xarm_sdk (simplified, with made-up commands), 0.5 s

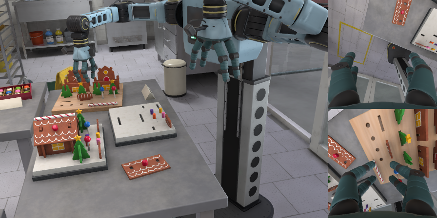R 478 -327 135, 0 1 -100, -74 -68 -1, 30, tips 19 -23 131, 19 23 131, -19 23 131, -19 -23 131. L 358 327 301, 0 0 -100, 0 -100 0, 112, tips 19 66 131, 19 -66 131, -19 -66 131, -19 66 131. Base. Camera 916 945 563, -49 -77 -41, -83 56 -4
right.set_servo_cartesian([477.9, -327.1, 135.0, -179.7, 0.4, -47.4])
right.set_gripper_position(227)
right.move_thumb(19.1, -22.5, 130.8)
right.move_index(18.6, 23.4, 131.3)
right.move_middle(-18.6, 22.8, 130.6)
right.move_ring(-18.6, -22.9, 130.8)
left.set_servo_cartesian([357.9, 327.3, 300.6, -180.0, 0.0, 0.0])
left.set_gripper_position(850)
left.move_thumb(18.6, 66.1, 131.0)
left.move_index(18.6, -66.1, 131.0)
left.move_middle(-18.6, -66.1, 131.0)
left.move_ring(-18.6, 66.1, 131.0)
base.move(0.0, 0.0, 0.0)

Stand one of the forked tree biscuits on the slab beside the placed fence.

right.set_servo_cartesian([516.8, -441.1, 114.3, -180.2, 0.0, -29.4])
right.set_gripper_position(232)
right.move_thumb(19.1, -22.5, 130.7)
right.move_index(18.6, 22.9, 131.2)
right.move_middle(-18.6, 23.6, 130.5)
right.move_ring(-18.6, -23.0, 130.8)
left.set_servo_cartesian([358.0, 327.1, 300.7, -180.0, 0.0, 0.0])
base.move(0.0, 0.1, 0.0)
